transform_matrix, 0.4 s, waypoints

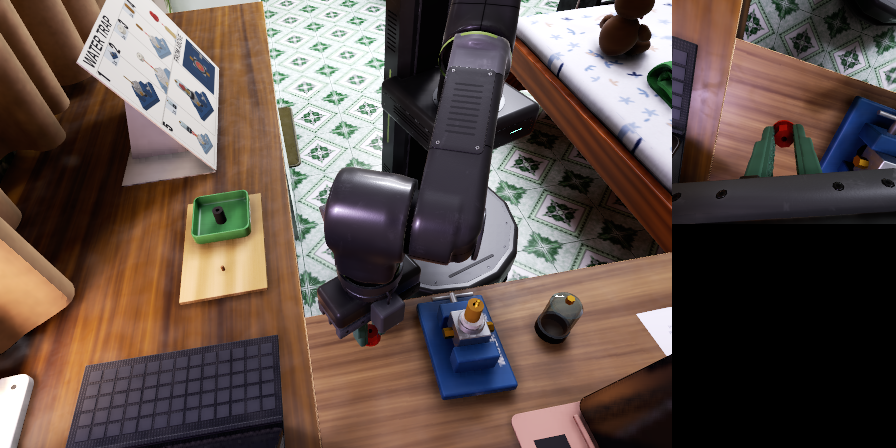R 499 -522 821, 0 0 -100, -9 100 0, 18. Camera 730 -655 1335, -61 26 -75, 45 89 -6
matrix: -0.996 -0.090 0.000 0.499 -0.090 0.996 0.002 -0.522 -0.001 0.002 -1.000 0.821; gripper: 0.018

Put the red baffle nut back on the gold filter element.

matrix: -0.640 -0.768 -0.003 0.506 -0.768 0.640 0.003 -0.507 -0.001 0.004 -1.000 0.892; gripper: 0.000
